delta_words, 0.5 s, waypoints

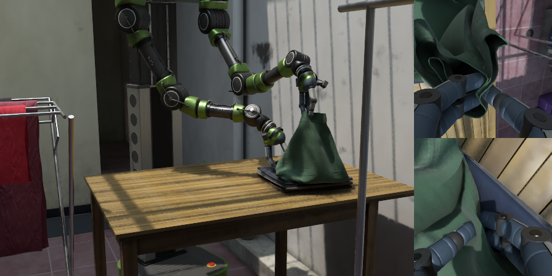R 277 456 1831, 14 93 -35, -85 29 43, 4, tips 0 -16 147, 12 4 147, -12 7 147. L 373 237 1740, 3 93 -35, 21 -35 -91, 0, tips 0 6 146, 12 -8 148, -12 -9 147. Base. Camera 1328, 0 18 98, 100 1 0

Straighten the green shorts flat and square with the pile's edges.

R left 3 away 2 tipaway 0 open 19t500491499i500518500m500515500 L right 0t500481490i500515493m500515493 B500500500
